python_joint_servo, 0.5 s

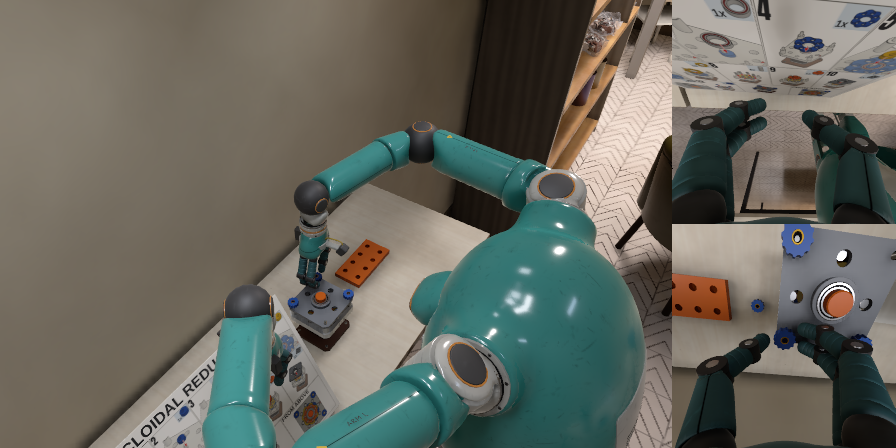R joints 94 34 -74 91 88 -88 -23, 456 -8 127, 0 0 -100, -16 99 0, 30, tips 0 -24 146, 12 23 146, -12 23 147. L joints 125 103 -110 134 -74 79 -40, 313 322 218, -1 -1 -100, -1 -100 1, 39, tips 0 29 145, 12 -27 147, -12 -27 147. Torso joints 473. Base. Camera -83 642 1082, 43 -59 -69, -82 -58 -2
right.servo_j([1.632, 0.589, -1.284, 1.583, 1.535, -1.536, -0.404])
right.gripper.move(0.030)
right.move_thumb(0.000, -0.024, 0.146)
right.move_index(0.012, 0.023, 0.146)
right.move_middle(-0.012, 0.023, 0.147)
left.servo_j([2.180, 1.790, -1.915, 2.335, -1.290, 1.381, -0.699])
left.gripper.move(0.039)
left.move_thumb(0.000, 0.029, 0.145)
left.move_index(0.012, -0.027, 0.147)
left.move_middle(-0.012, -0.027, 0.147)
torso.move(0.473)
base.move(0.000, 0.000, 0.000)

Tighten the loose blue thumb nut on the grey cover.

right.servo_j([1.647, 0.592, -1.307, 1.585, 1.545, -1.517, -1.491])
right.gripper.move(0.031)
right.move_thumb(0.000, -0.025, 0.146)
right.move_middle(-0.012, 0.022, 0.147)
left.move_middle(-0.012, -0.026, 0.146)
